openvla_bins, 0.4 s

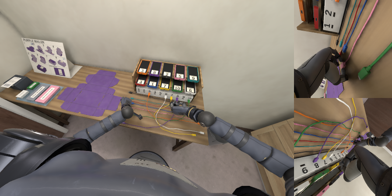R 185 21 648, -8 -68 72, -83 45 34, 0, tips 21 44 80, 18 47 124, 6 43 74, -10 41 66, -22 38 59. L -181 60 773, -55 29 78, -27 83 -50, 13, tips 16 -28 105, 17 -67 108, 6 -44 74, -10 -40 66, -21 -39 60. Base. Head 14 55. Camera 668, 0 -57 -82

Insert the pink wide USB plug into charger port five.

128 128 128 128 128 128 0 128 128 128 128 128 128 128 128 128 128 128 128 128 128 128 128 130 130 128 128 128 38 130 129 129 128 128 128 128 128 128 128 128 128 128 128 128 128 128 128 128 128
